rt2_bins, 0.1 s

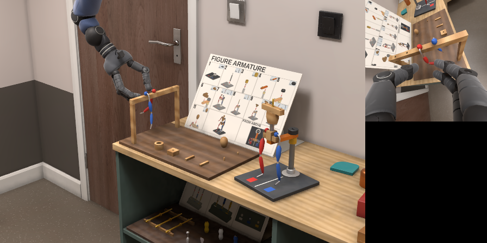R 728 -285 173, 14 -69 -72, -87 27 -42, 35, tips 0 -29 176, 15 28 178, -15 28 178. Base. Camera -821 -1634 825, 75 56 -35, 60 -80 -1

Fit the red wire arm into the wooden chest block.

0 128 127 127 128 128 128 196 128 128 128 128 128 128 128 128 128 128 128 128
